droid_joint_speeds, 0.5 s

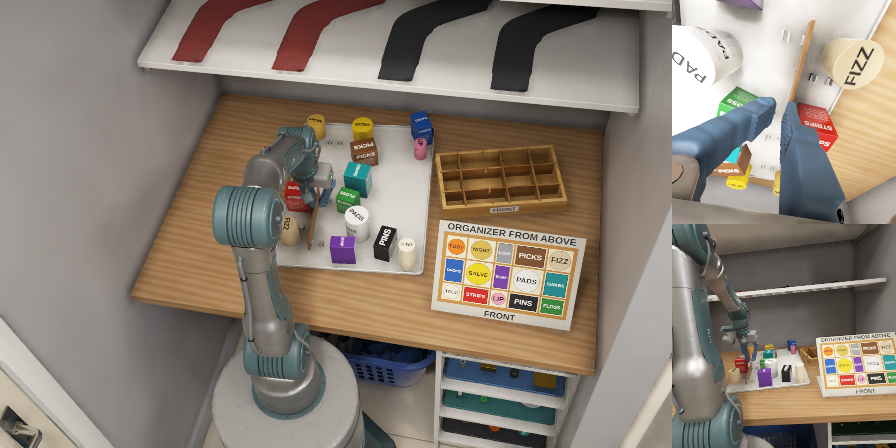R joints -8 1 122 -2 48 5, 450 52 88, 17 0 -99, -7 100 -2, 12. Torso joints 12. Base. Camera -626 -467 1526, 56 25 -79, 29 -95 -9

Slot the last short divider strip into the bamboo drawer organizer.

[-0.04, 0.02, 0.07, 0.04, -0.10, -0.12, 0.87, 0.000, 0.000, 0.000, 0.000]
